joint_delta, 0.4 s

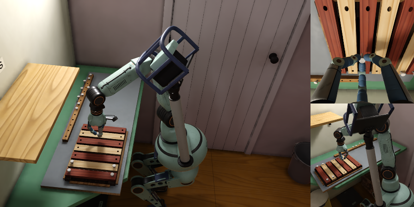R joints -29 -4 105 -8 67 -24, 369 170 109, 1 -1 -100, 58 81 0, 10, tips 0 -13 147, 11 6 147, -12 7 146. Torso joints 56. Base. Camera 182 1256 1262, -7 -76 -65, -100 3 6

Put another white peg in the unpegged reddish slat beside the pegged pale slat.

R348501518474505660490t500515492i482488488m517490490 B500500500
